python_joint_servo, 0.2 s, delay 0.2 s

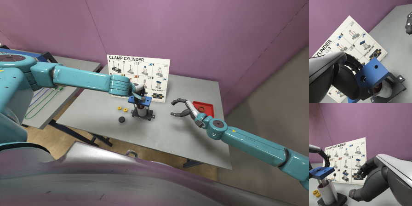R joints 44 43 -82 106 -34 -14 147, 427 -8 154, 2 87 -50, 98 9 19, 46, tips 15 17 125, 21 77 125, 4 77 125. L joints 82 52 -102 127 34 -72 88, 428 186 177, -1 0 -100, -100 0 1, 52, tips 15 -13 124, 23 -80 125, 6 -80 126. Torso joints 437. Base. Head 14 54. Camera 102 18 634, 57 14 -81, 25 -97 0
right.servo_j([0.761, 0.750, -1.436, 1.843, -0.589, -0.247, 2.572])
right.gripper.move(0.046)
right.move_thumb(0.015, 0.017, 0.125)
right.move_index(0.021, 0.077, 0.125)
right.move_middle(0.004, 0.077, 0.125)
left.servo_j([1.427, 0.903, -1.788, 2.209, 0.596, -1.263, 1.531])
left.gripper.move(0.052)
left.move_thumb(0.015, -0.013, 0.124)
left.move_index(0.023, -0.080, 0.125)
left.move_middle(0.006, -0.080, 0.126)
torso.move(0.437)
base.move(0.000, 0.000, 0.000)
head.move(0.249, 0.948)

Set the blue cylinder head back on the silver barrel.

right.move_thumb(0.015, 0.016, 0.125)
left.servo_j([1.351, 0.882, -1.808, 2.157, 0.509, -1.223, 1.556])
left.gripper.move(0.037)
left.move_thumb(0.017, -0.041, 0.119)
left.move_index(0.022, -0.068, 0.124)
left.move_middle(0.006, -0.066, 0.122)
